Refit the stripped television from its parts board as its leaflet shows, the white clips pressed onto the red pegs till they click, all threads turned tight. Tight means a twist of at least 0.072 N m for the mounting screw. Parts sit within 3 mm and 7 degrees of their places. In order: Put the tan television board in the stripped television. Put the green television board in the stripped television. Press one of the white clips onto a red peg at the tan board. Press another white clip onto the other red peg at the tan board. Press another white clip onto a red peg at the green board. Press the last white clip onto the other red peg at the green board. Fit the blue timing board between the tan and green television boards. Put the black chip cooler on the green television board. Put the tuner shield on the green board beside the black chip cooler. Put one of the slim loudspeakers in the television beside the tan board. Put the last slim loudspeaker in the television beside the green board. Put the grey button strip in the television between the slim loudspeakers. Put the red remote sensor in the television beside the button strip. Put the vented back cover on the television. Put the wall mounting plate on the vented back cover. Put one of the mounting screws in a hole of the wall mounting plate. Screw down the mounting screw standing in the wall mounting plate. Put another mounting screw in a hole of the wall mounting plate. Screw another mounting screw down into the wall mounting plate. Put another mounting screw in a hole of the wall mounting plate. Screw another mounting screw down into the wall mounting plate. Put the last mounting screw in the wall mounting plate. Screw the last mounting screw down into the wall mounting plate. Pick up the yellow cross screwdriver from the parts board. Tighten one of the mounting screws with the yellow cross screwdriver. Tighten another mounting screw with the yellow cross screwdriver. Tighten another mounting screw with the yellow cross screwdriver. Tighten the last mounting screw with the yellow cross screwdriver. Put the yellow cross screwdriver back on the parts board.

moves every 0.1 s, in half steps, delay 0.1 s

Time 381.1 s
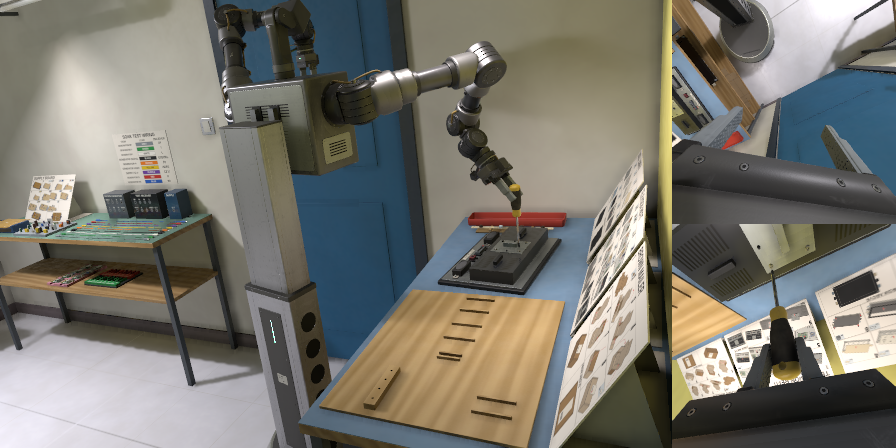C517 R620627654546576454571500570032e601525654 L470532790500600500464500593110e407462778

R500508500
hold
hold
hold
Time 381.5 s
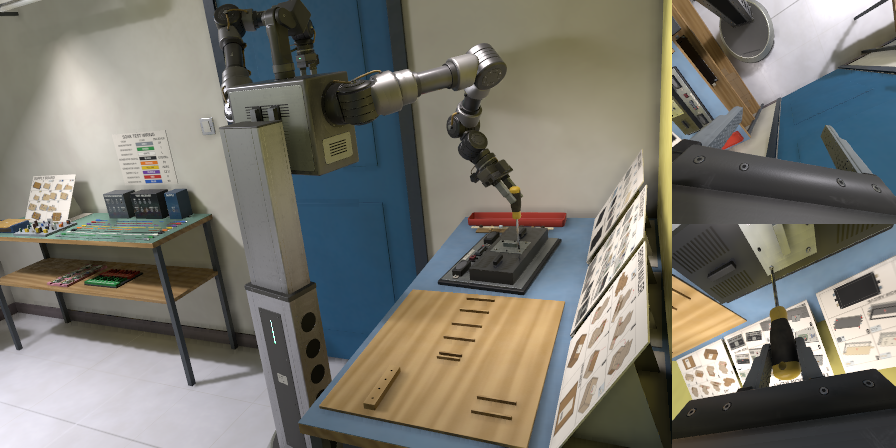C517 R620628653546576454571500570032e601526654 L470532790500600500464500593110e407462778

R500500500
R500504500
R500508500
R502508501
R500506500
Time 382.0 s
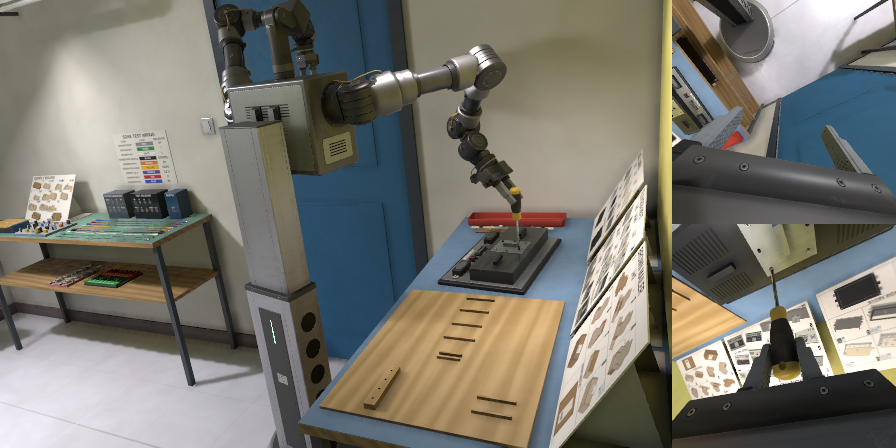C517 R620629654546576454571500570032e601527655 L470531790500600500464500593110e407462778

R500506500
R500500500500500500500
hold
hold
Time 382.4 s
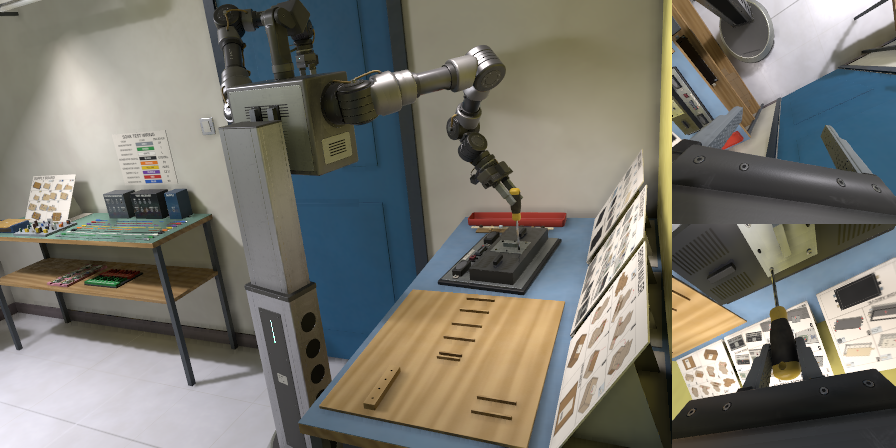C517 R620629654546576454571500570032e601527655 L469532790500600500464500593110e407462778

hold
hold
hold
hold
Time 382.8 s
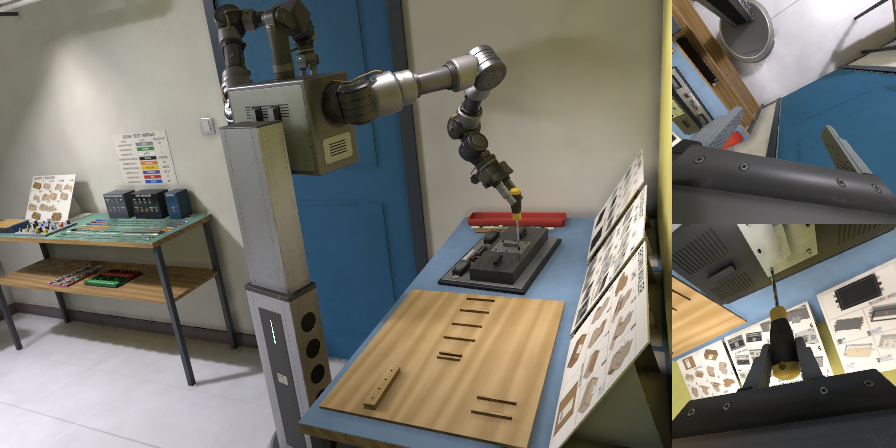C517 R620629654545576454571500570032e601527655 L470532790500600500464500593110e407462778

R500504500
R501510503
R501516503
hold
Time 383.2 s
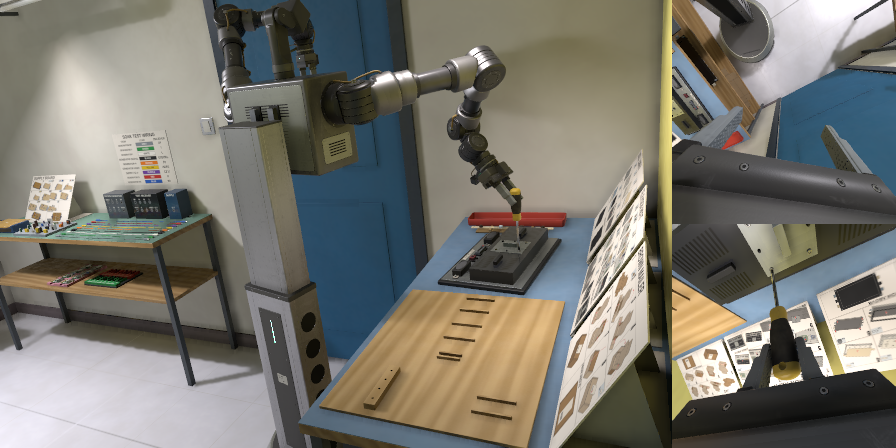C517 R620629654546576453571501570032e601528655 L469531790500600500464500593110e407462778

R502514501505498504500
R504514500509498508500
R503514499512500512500
R500514500515500515500
